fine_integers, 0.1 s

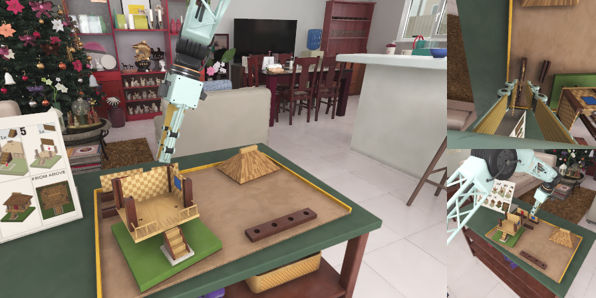R 487 -877 120, 30 16 -94, -44 90 1, 23. Base. Camera 302 -157 435, 0 -92 -39, -100 0 -1
48661,-87672,12038,-6244,27346,1294,2306,0,0,0

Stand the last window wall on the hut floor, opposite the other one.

48696,-87696,11723,-6130,27342,1094,2309,-5,-6,-1
